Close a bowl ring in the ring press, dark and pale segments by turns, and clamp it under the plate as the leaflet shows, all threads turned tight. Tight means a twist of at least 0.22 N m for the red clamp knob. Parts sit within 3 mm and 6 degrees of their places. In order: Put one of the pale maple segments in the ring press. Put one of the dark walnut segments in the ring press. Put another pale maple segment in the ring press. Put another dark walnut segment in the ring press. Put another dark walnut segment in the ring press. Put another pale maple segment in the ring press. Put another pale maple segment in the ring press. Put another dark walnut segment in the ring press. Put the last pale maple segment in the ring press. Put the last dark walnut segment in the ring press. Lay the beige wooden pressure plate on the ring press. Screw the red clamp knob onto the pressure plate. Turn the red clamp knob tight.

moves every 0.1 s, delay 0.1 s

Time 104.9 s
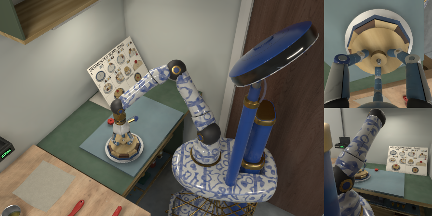C545 R452826517500600500508500400051t500467647i529517647m472517647e521728541

R500491500
R500485500
R499481502
R496482508500498500500
R490490520500495500500
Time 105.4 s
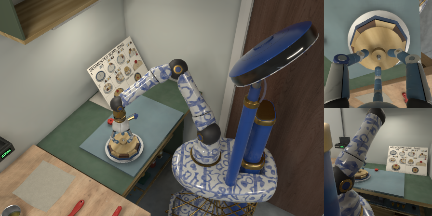C545 R452821517500600500508500400051t500467647i529517647m471517647e523726540

R483497534500491500500
R476500548500488500500e491525522
R472502557500486500500
R470506561500486500500
R470512560501486500500
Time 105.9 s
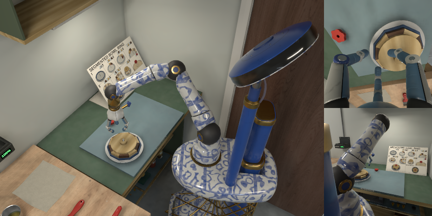C545 R443818536500600499525499403051t500467647i529517647m471517647e520735548

R472521557501486501500
R476526548501488501500
R483523534502492501500
R490515519502495501500
R496506508
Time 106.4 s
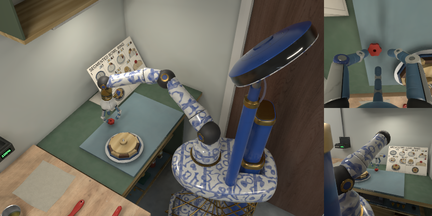C545 R430828562501600499545498411051t500467647i529517647m471517647e509753554

hold
hold
R500500500
hold
R500502499t500501500i498498499m501499500
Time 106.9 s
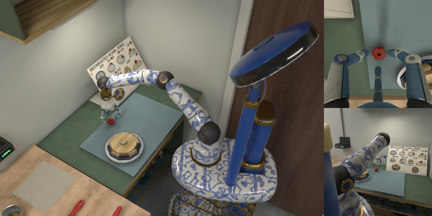C545 R429830564500600500547500412051t500467647i529517647m471517647e508755554

R500508498t500505499i493496498m506496499
R500514497t500501500i498499500m501499500
R500516498
R500515499t500499500
R500510500e500507504
